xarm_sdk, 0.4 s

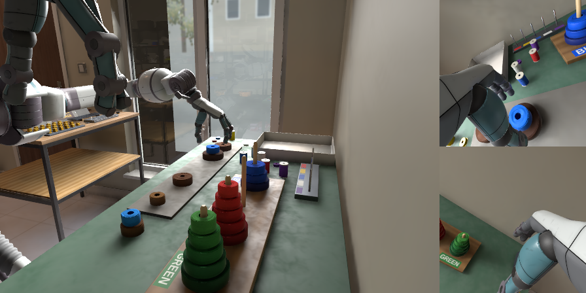R 784 -230 1214, 0 0 -100, 100 0 0, 119, tips 21 -14 152, 30 130 154, 6 130 155. L 651 568 941, 0 0 -100, -96 -27 0, 86, tips 22 -5 153, 30 -111 154, 5 -111 154. Base. Camera 1054 -469 1246, -32 90 -29, 94 33 -1
right.set_servo_cartesian([784.2, -229.9, 1214.4, -180.0, 0.0, 90.0])
right.set_gripper_position(850)
right.move_thumb(21.3, -13.6, 151.9)
right.move_index(29.9, 129.6, 153.6)
right.move_middle(5.7, 130.3, 154.5)
left.set_servo_cartesian([651.4, 568.0, 941.3, 179.9, -0.3, -74.3])
left.set_gripper_position(612)
left.move_thumb(21.6, -5.1, 153.2)
left.move_index(30.2, -111.0, 154.5)
left.move_middle(5.5, -111.4, 154.3)
base.move(0.0, 0.0, 0.0)

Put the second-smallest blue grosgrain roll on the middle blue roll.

right.set_servo_cartesian([784.5, -229.9, 1214.2, -180.0, 0.0, 90.0])
right.move_thumb(21.2, -13.5, 151.9)
left.set_servo_cartesian([652.1, 563.1, 909.5, 179.8, -0.2, -74.4])
left.set_gripper_position(408)
left.move_thumb(21.8, -20.3, 153.2)
left.move_index(30.2, -94.7, 154.5)
left.move_middle(6.0, -95.7, 154.3)
base.move(0.1, -0.1, 0.0)
